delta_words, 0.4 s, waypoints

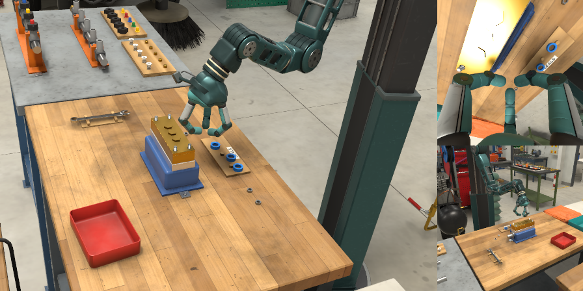R 26 675 1069, 0 100 0, 89 0 45, 17, tips 0 -17 137, 15 8 136, -15 8 136. Base. Camera 807, 5 55 83, 100 -9 0

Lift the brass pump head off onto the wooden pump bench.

R left 50 up 10 away 22 cw 4 open 1t500500500i500500500m500500500 B500500500
